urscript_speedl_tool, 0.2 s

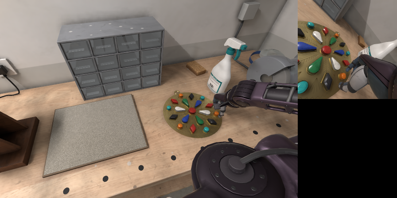R 286 479 389, 12 99 -7, -7 8 99, 20, tips 12 17 105, 13 62 106, 5 36 62, -9 34 55, -18 33 49. Base. Head -43 46. Camera 1407, 0 72 69, 100 0 0

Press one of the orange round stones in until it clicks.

speedl(in_tool([-0.043, -0.029, 0.039, -0.01, 0.37, -0.40]), a=5)
rq_move(192)
set_thumb([0.000, 0.000, 0.000])
set_index([0.000, 0.000, 0.000])
set_middle([0.000, 0.000, 0.000])
set_ring([0.001, -0.001, 0.005])
set_little([0.000, 0.000, 0.000])
set_base([0.000, 0.000, 0.00])
set_head([0.00, 0.00])
